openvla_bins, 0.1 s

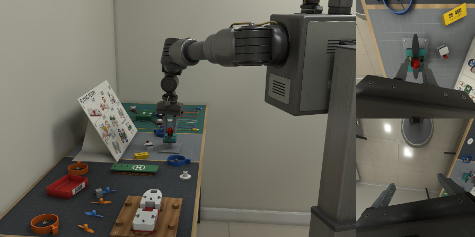R 488 -276 1474, 0 96 28, -96 7 -26, 110. L -35 47 1717, 0 96 28, -94 -9 31, 33. Camera 619, 0 -96 -28

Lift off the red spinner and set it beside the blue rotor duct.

128 128 128 128 128 128 255 128 128 128 128 168 140 76
